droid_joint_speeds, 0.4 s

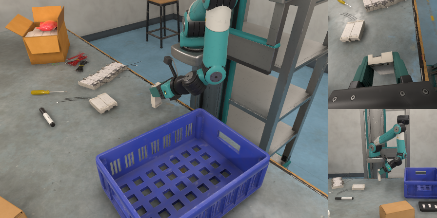R joints -55 53 131 51 35 118, 493 -37 854, 18 -86 -47, -98 -20 0, 40. Torso joints 643. Camera 1024 659 1394, -51 -63 -59, -77 63 -1

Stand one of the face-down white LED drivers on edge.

[0.00, 0.12, -0.04, -0.04, -0.05, 0.07, 1.00, 0.000]
